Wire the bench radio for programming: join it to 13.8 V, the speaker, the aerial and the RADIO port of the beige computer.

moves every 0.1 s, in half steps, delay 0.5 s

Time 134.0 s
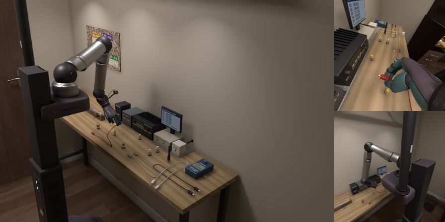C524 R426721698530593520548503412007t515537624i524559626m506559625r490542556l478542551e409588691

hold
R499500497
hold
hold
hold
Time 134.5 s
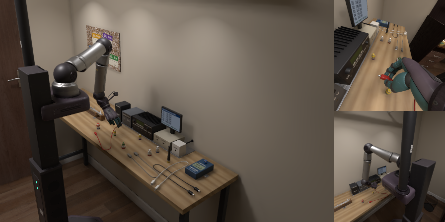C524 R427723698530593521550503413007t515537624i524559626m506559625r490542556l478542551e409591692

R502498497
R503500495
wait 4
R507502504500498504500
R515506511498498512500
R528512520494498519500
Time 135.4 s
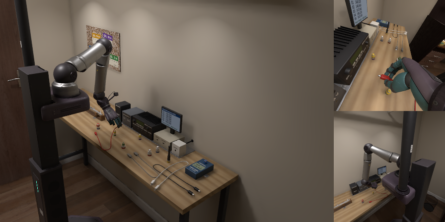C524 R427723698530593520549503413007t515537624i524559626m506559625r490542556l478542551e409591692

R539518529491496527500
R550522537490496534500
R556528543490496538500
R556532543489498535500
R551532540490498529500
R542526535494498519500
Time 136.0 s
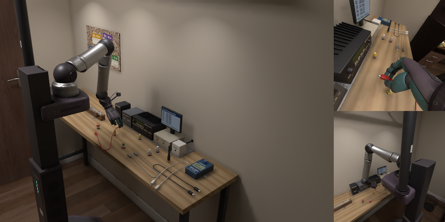C524 R430724700524595519550504414007t515537624i524559626m506559625r490542556l478542551e412591691

R534518529
R529510521
R522504517
R516500512
R515498511
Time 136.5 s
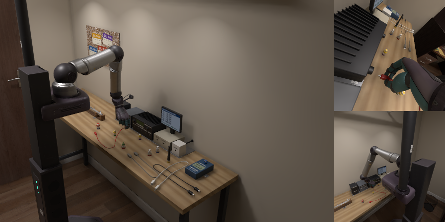C524 R439731709501599511550509414007t515537624i524559626m506559625r490542556l478542551e427599684

R512498511
R512498511
R509498508
hold
hold
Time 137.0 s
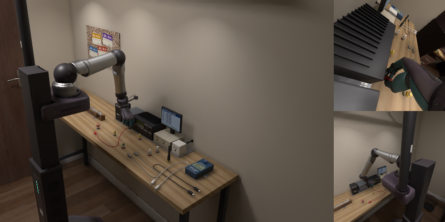C524 R444733713498599511550510414007t515537624i524559626m506559625r490542556l478542551e430605682

hold
R508498507t504524490i497486495m500488495r499501500
R512498511t504526488i497485494m500487494
R513498517t504527488
R516496520
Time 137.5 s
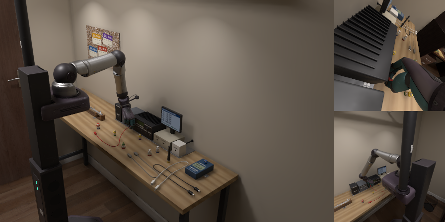C524 R446733715498599510550510414007t514537624i524559626m506559625r490542556l478542551e430606682

R517494523
R518494526m499486493
R513496521
R515496522
R516498520
R518498517
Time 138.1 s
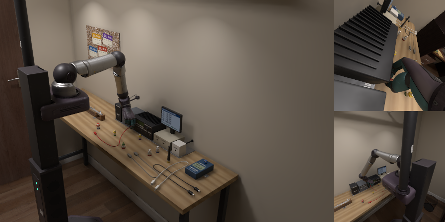C524 R446733715498600509550509414007t514538623i524559626m507560625r490543556l478542551e430607682

R518496517
hold
hold
R508496507
R502496497
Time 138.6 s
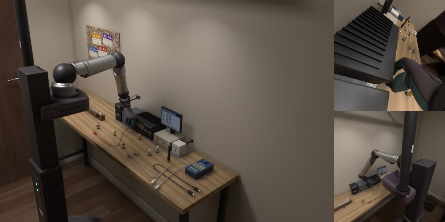C524 R447733716497600509549509414006t513539623i524560626m506561625r490543556l478542551e430609683

R498496492
R497496489
hold
R498496492
hold
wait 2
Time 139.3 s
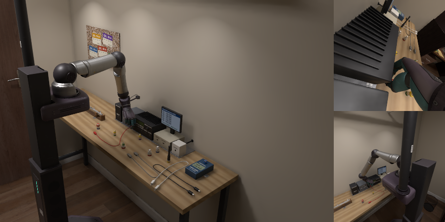C524 R447733716498599510550510414007t514538623i525560626m506561625r490543556l478542551e430607682

Rt502518493i497490496m499491496r500499502l501499501
Rt501501498i499500498m499500498r500498506l501499503
Rt500490500i500507499m500507500l501498504
Rt500489501i500508500m500508501r500499507l501498507
Rt500489501i499508501m500507501
Rt500495501i499503501m500502501r500499503l500499504
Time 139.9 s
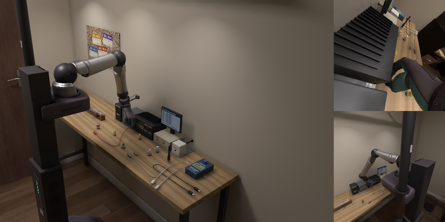C524 R447733716498599511550510414007t515538624i525559626m507560625r490543556l478542551e430606682

Rt500499500r500500502
Ri500499500r500500501
hold
R498498495m500500499
R486496485
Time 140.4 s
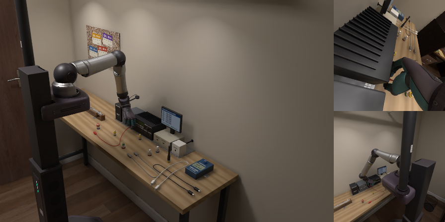C524 R446733715498599511550510414025t515527624i524567625m506567626r490541565l479539558e430606682

R473488471e492472502
R452472455498500499500
R437456444496498495500
R427440447492484491500
R422434459489466487500
R418448470490448485500
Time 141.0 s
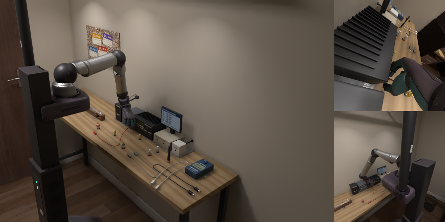C524 R445733714498599511550510414026t515526624i524568626m506567625r490540566l478539560e430606682

R417472476493436487500
R415490480496428491500
R414498481499424493500
R414500481502424497500
R412502480502424497500
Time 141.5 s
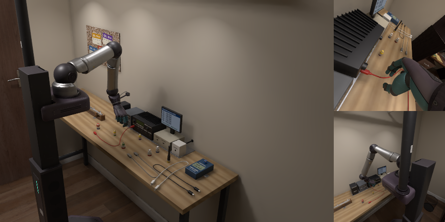C524 R432723705502600507560504420026t515526624i524568626m506567625r490540566l478539560e425593684

R413502483503424499500
R413502483503424499500
R415502484503424499500
R417504485503424499500
R424504489503430502500
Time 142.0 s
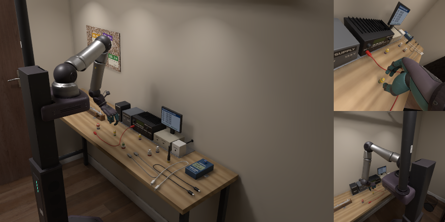C524 R415721702505600507591498459026t515526624i524568626m506567625r490540566l478539560e408587691

R432504489503440502500
R448504491503454502500
R461504492502466501500
R476502493502478501500
hold
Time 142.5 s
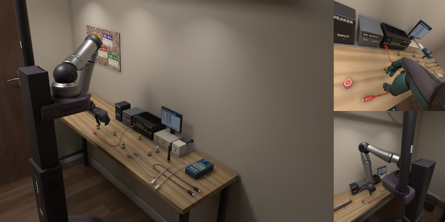C524 R398722699502599511599497511026t515526624i524568626m506567625r490540566l478539560e392587697

R495500497500494500500
hold
hold
hold
hold
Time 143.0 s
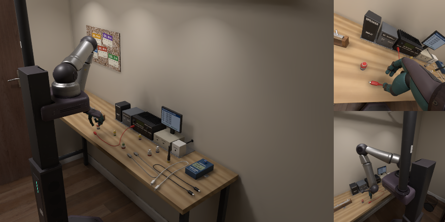C524 R389723698497599512592498538026t515526624i524568626m506567625r490540566l478539560e385590699

R497512501500502500500t500501500i500499500
R493530505
R488556509498502499500
R487574511498502499500
R492576507498502499500
R494566503
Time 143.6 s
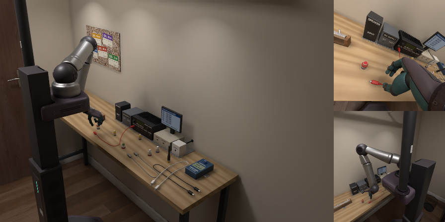C524 R388723698497599511592498540026t515526624i524568626m506567625r490540566l478539560e385590699

R497548501
R498532499
R501518498
R499510497
hold
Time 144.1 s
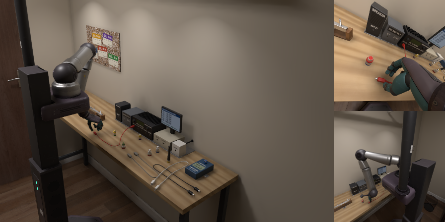C524 R387735700498599510592498538025t515527624i524567626m506567625r490540566l478539560e383600701

hold
hold
R501500498m500499501
hold
hold
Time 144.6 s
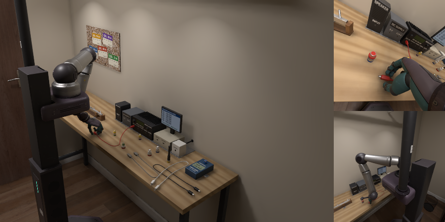C524 R386741701498599510592498538025t515527624i524567626m506567625r490540566l478539560e382608702

Rt500505500i500494500m500495500
R500502496m500495500
R500502496i500494500m500495500
Rt500504500i500494500m500495500
Rt500504500i500494500m500495500
Rt500504500i500493499m500495500
Rt500501500i500497499m500499500
Rt501510497i499495498m500497498r500500499l500500499
R497498496t502518493i498491496m499493496r500500497l501500497
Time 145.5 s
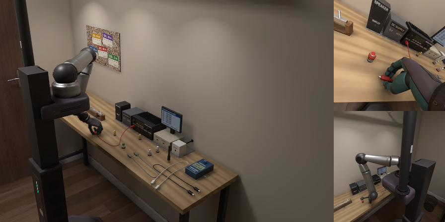C524 R387741701498599511592498538015t515532624i524561626m506562625r490540566l478539560e382608702

R499490497500502500500t502524490i497488495m499490495
R501474498t502522491r500500497l501501497
R503452499500506500500i497487495r500500497l501501497
R509426505500516500500
R516408512502532501500r500500497l500500498
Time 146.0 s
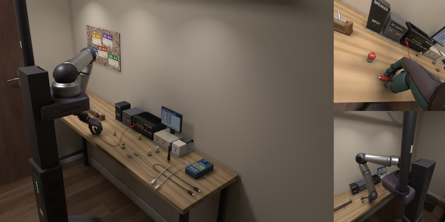C524 R387741701498599510592498538010t515533625i524557626m507559625r490540566l478539560e382608702

R524412523503550502500r500501497l500500498
R530432533506564501500
R531458547508572502500r500501497l500501498
R530476561511576501500
R528490573515576502500
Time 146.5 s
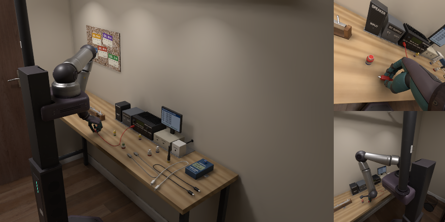C524 R387735701499599510594498535007t515535624i524557626m506559624r490540561l479540555e383601701

R525500578518576501500r500501499l500501499
R527510570519576499500
R528514557518576496500
R533518535517576494500
R537520516517574491500
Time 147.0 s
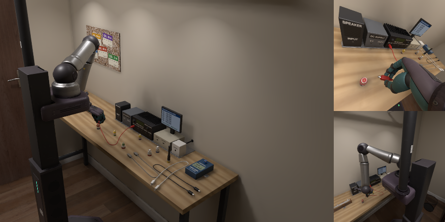C524 R393722709503599515600498494007t515535624i524557626m506559624r490541557l478540552e390588698

R539520499515568490500
R535518490514560492500
R529512484510546494500
R522508485507534495500
R514506487504520497500
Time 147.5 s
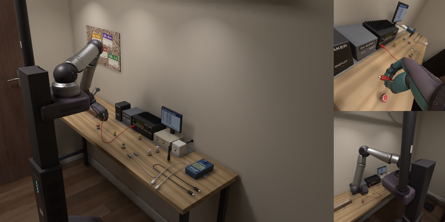C524 R399724723514596522583501444007t515535624i524557626m506559624r490542556l478541551e395595698

R508502493501512498500
R505500496
hold
hold
hold
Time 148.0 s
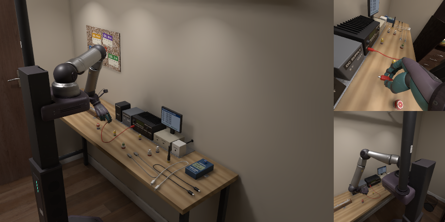C524 R406727722528593522554503416007t515535624i524557626m506559624r490542556l478541551e399602698

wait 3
R509500496500500504500
R520502497501500510500
R536504497501500519500
R548504497500500525500
R559506497500500532500
R566508496500500537500
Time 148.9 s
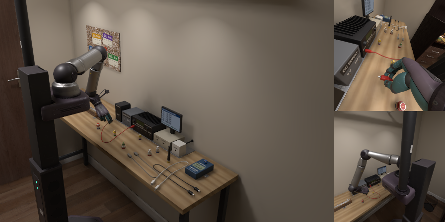C524 R407727721530593521550503413007t515535624i524557626m506559624r490542556l478541551e400603698

R573510497501500539500
R572512499501500539500
R569514504501502535500
R562516508501502531500
R550514512
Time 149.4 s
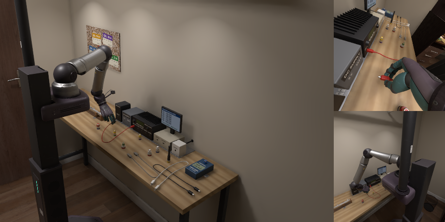C524 R414729721518596520549509413007t515535624i524557626m506559624r490542556l478541551e410602694

R539510517
R527504517
R521500516
R518498513
R515498511
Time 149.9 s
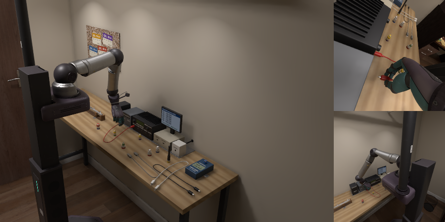C524 R427732722493598520544521413007t515535624i524557626m506559624r490542556l478541551e428605684

R515498511
R510498510
R509498508
hold
R505498503
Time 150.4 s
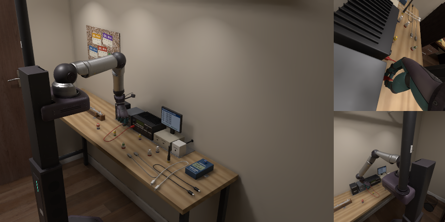C524 R433733726489597521543523413007t515535624i524557626m506559624r490542556l478541551e431609682

hold
hold
R508496507t504525490i496485494m499488495r499501499
R511496513t504526489m499487494
R513496517i497484494
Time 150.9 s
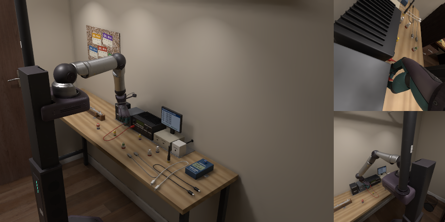C524 R435733727489597520543523413007t514536624i524557626m506559624r490542556l478541551e431610682

R515494518t505526489
R516494520
R513494519
R513494519
R514496520
R515498518
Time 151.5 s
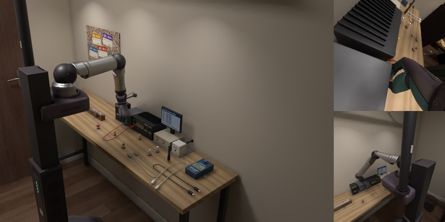C524 R435733728489597520543523413007t513536623i523558626m505559625r489543556l478542551e430611682

R516498516
hold
R516496516
hold
hold
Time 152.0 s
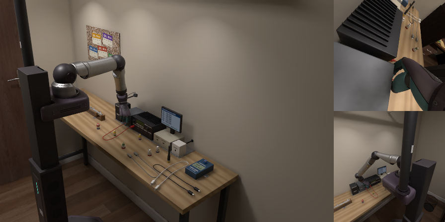C524 R436733729488597519543522412006t512538623i525558626m504561625r489543556l478542551e430613683

R509496505
R502496497
R498498492
R497498489
R496498491
R498498492
Rt505523491i495484494
Rt504520493i496486495m501488496
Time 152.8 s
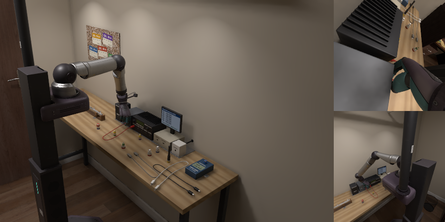C524 R436733729489597520543523412006t512538623i525558626m504561625r489543556l478542551e430612682

Rt504523491i496485494m501487495
Rt505527489i496483493m500486494
Rt504524490i495486494m499488494r500500501
Rt502511496i496495497m499496497r501498503l500500502
Rt501496499i497507499m500505499r500499505l501497505
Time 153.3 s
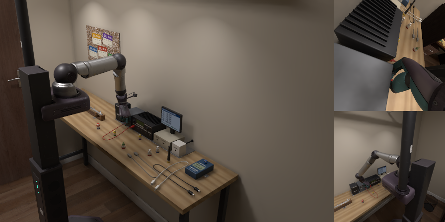C524 R436733729489597521543523413007t513536624i525557626m505559625r489543556l478542551e431611682

Rt501491500i500511499m500509500r500499506l501498504
Rt501490500i500511499m500509500r500499504
Rt500492501i500507500m500505501r500500502l500500502
Rt500497500i500501500r500500502
Rr500500502l500500502
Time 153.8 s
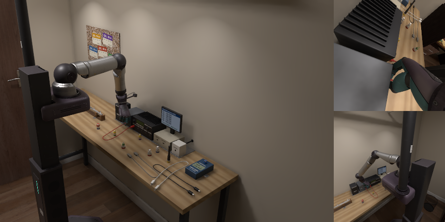C524 R436733728489597521543523413008t514535624i524557626m506559625r490542558l478541552e431610682

Rt500501500r500500502
Rr500500502l501500502
R492494491
R478484478498500499500r500499501e494474503
R469462466492502493500
R465434455485506487500
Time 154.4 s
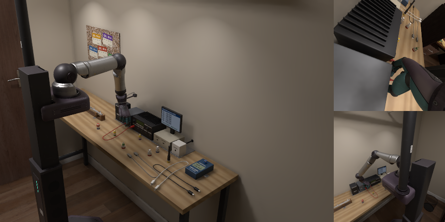C524 R435733728489597521543523413027t515526624i524567625m506568626r490541564l478539558e431610682

R482420435479522484500
R508424404477542485500
R537440374479562488500
R554454356483574490500
R559464350488580493500
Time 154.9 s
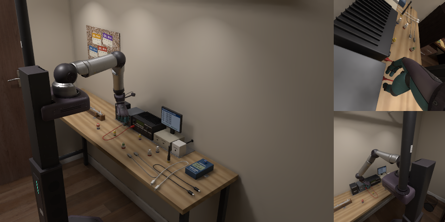C524 R432730725491598519543521412027t515526624i524567625m506568626r490540566l479539559e430607682

R560468348490580497500
R562470349492580498500e567464402
R562470349494580499500e562462395
R562472349494582499500
R565472348496582500500
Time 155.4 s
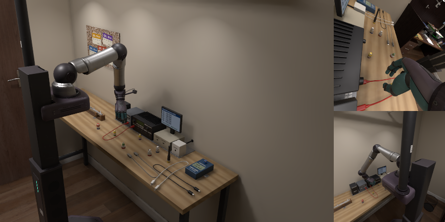C524 R437717703504600506512505401027t515526624i524567625m506568626r490540566l479539559e433595677

R565472348496580500500
R567472349496580500500e544478357
R567472349497580501500e537488344
R566472351498580499500e531498327
R566472351498578499500e521506321
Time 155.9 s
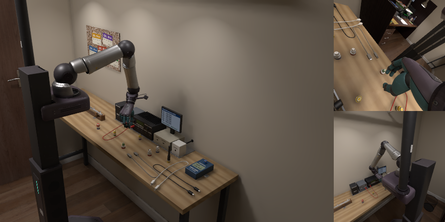C524 R449711673507600497456500410026t515526624i524567625m506568626r490540566l479539559e446586657

R567472349498578499500e508514319
R567472349497578501500e495526321
R567472349497578501500e483532327
R567472349497578501500e472540337
R567472349497578501500e464546351
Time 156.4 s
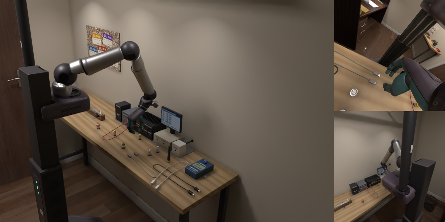C524 R463706643504600492415499447026t515526624i524567625m506568626r490540566l479539559e455582627

R567474349497578501500e459554365
R565474348497576501500e459556385
R560474357497572501500e465558407
R554476372498564499500e467556424
R543480396498554499500
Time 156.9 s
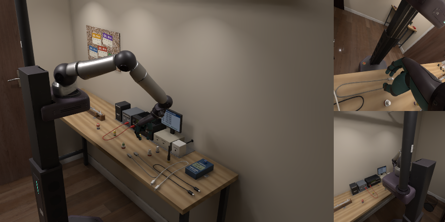C524 R477700613498599490400498499026t515526624i524567625m506568626r490540566l479539559e454587592

R531486421498540499500
R521490447500528500500
R510494469500516500500
R504496484
hold
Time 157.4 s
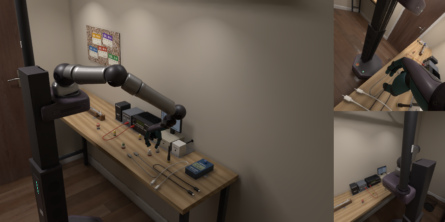C524 R490695584492599491412498548026t515526624i524567625m506568626r490540566l479539559e447598569

R498498499
hold
hold
hold
hold
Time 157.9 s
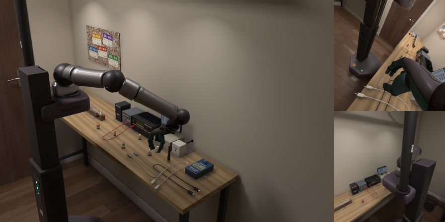C524 R494694575491599492421498562026t515526624i524567625m506568626r490540566l479539559e445603564

hold
R496498503
R495498504
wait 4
R497502501
R497512501e500514500
R497528501e502530501
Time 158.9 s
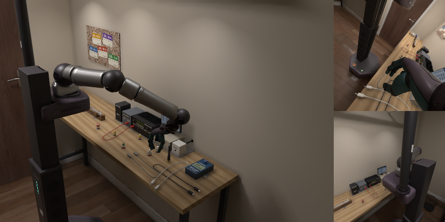C524 R493694575491599492421498562026t515526624i524567625m506568626r490540566l479539559e445603564

R497546501e502546501
R497554501e501552503
R496556500e502556501
R497558501e500560500
R497554501e500558500
R497556501e500558500
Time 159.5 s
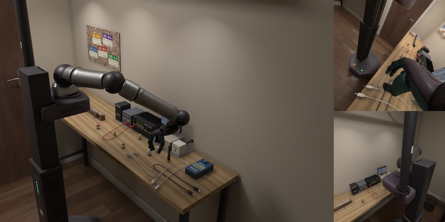C524 R493696575491599492421498562026t515526624i524567625m506568626r490540566l479539559e445604564

R498550499e499552502
R498552499e500556500
R497550501e500554500
R497552501e500556500
R496548500e498552499
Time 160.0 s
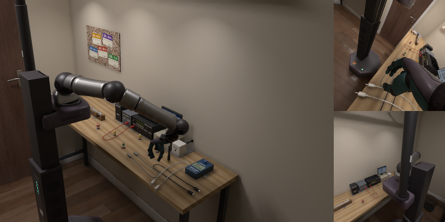C524 R493708575491599492421498562026t515526624i524567625m506568626r490540566l479539559e445616565

R497536501e498542499
hold
R497506501
hold
hold
